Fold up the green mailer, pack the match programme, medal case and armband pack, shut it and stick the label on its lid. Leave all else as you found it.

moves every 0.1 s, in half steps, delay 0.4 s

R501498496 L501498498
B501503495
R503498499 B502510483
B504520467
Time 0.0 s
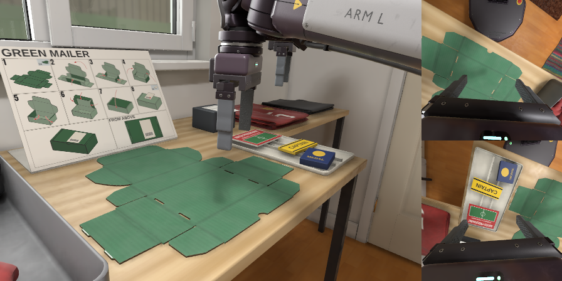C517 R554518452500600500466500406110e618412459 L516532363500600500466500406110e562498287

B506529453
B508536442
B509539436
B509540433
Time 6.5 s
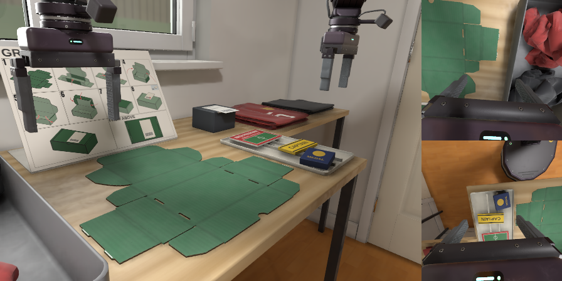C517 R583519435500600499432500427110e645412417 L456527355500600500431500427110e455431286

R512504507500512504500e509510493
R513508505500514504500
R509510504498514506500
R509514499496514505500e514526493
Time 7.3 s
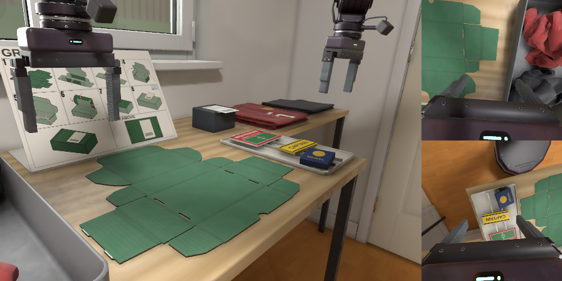C517 R586522439494600499420494440110e652420413 L456526355500600500431500427110e455431286

R468526477492508510500e488540502
R456526476492508510500e484554502
R446530468490506509500e474564505
R435524468490502509500e467560508
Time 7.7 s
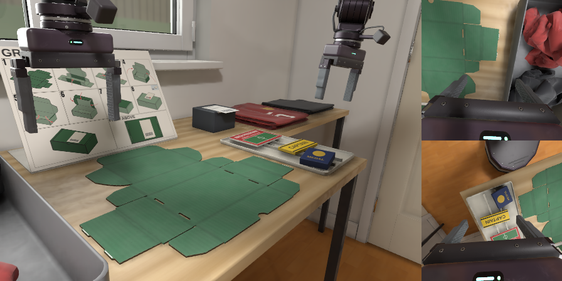C517 R584528437488599495415487450110e653431411 L456527355500600500431500427110e455432286

R429522463488498508500e456556513
R424518459489496506500e448550516
R421514456491494505500e443542518
R421510456492492503500e436534520
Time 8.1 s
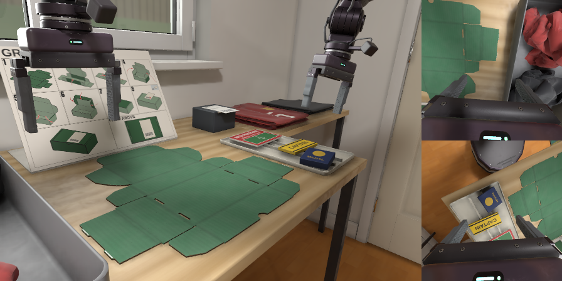C517 R574534432482598488413478455110e649442412 L456527355500600500431500427110e455431286

R421504456492490503500e431524522
R425500457493488501500e428516523
R431496462496488499500e424508524
R436492466501488496500e425498522
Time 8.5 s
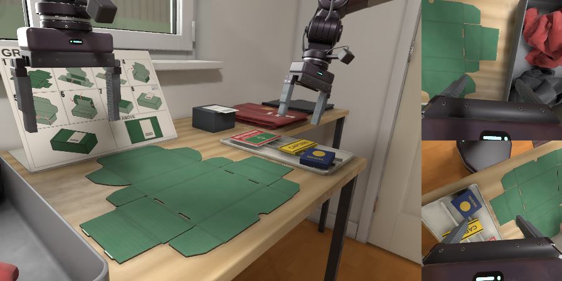C517 R556538423478595479416471454110e637451416 L456527355500600500431500427110e455431286

R442490473504488495500e423490521
R449488482504486495500e425484520
R456486491507486494500e429478517
R462484498511488494500e432472514
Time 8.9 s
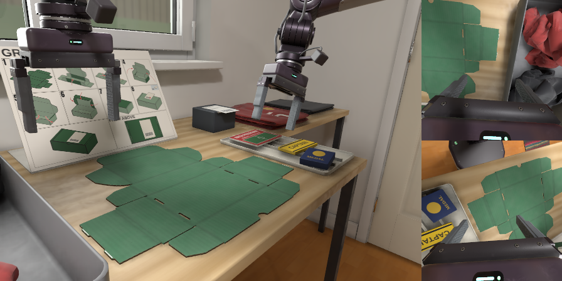C517 R540538415480594474421469448110e621452421 L456527355500600500431500427110e455431286

R468482505514490493500e435468511
R474482511514490493500e443466508
R479480515514492493500e447466505
R482480519514494493500e452466502
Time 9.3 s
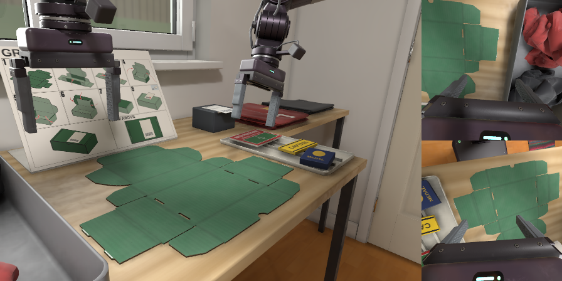C517 R528536412487596476425475438110e607447425 L456527355500600500431500427110e455431286

R485480522515494495500e456466502
R487480523515494495500e463466500
R490482520513496494500e467476497
R493484519510498496500e471478497
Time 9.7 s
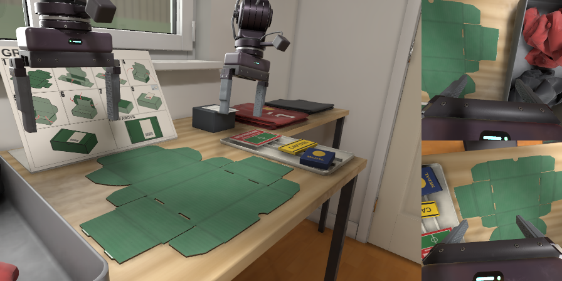C517 R523532415494599486429486431110e596440426 L456527355500600500431500427110e455431286

R496486516508498497500e477480497
R497488512507498499500e484486498
R500494506
R502498501
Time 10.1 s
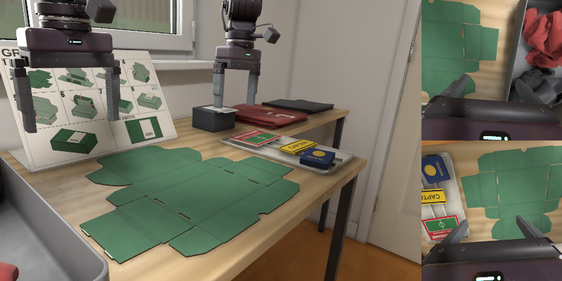C517 R520529420499600496431496428110e589433427 L456527355500600500431500427110e455431286

hold
hold
hold
hold
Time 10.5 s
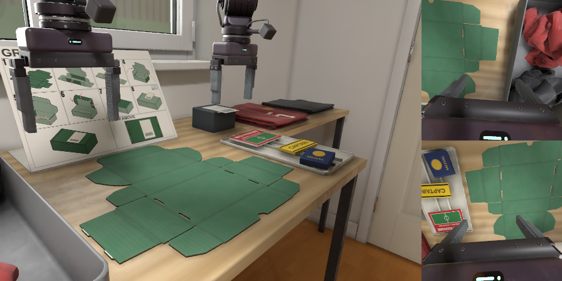C517 R519527423500600500432500427110e588431427 L456527355500600500431500427110e455431286

R503496497
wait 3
R501502496 L501502498
R501512496e492514499 L501512498e501512507
R503528499e492530499 L503528499e501528507
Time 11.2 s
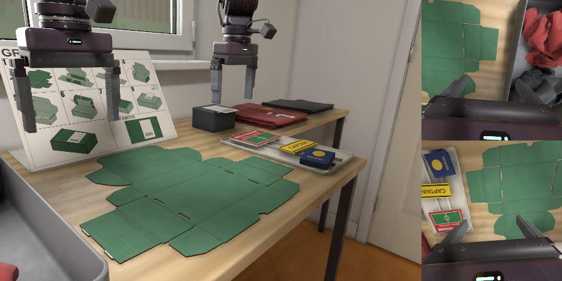C517 R519527423500600500432500427110e588431427 L456527355500600500431500427110e455431286

R503536499e493540497 L503536499e500542506
R500534500e493540497 L501534498e500540506
R501524498e493528497 L501524498e500528504
Re492510499
hold
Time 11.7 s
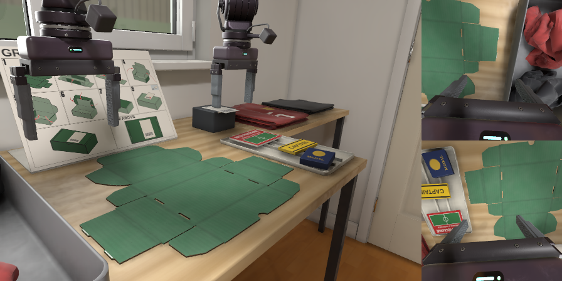C517 R519531423500600500432500427110e588436427 L456531355500600500431500427110e455437286

hold
hold
hold
R506528511500500500460 L505528509500500500460
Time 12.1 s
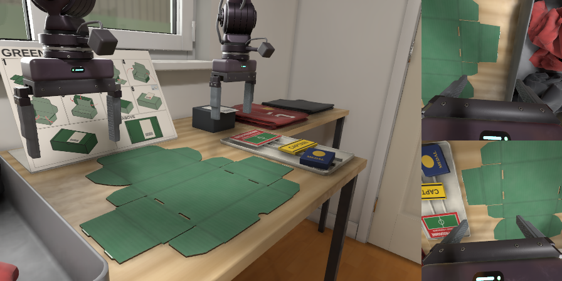C517 R519536423500600500432500427110e588440427 L456536355500600500431500427110e455441286

R510554523500500500460 L511554522500500500460
R512564529500500500460 L512564529500500500460
R510562528 L510562528e519530549
R511562526502500501460 L511562526500498500460
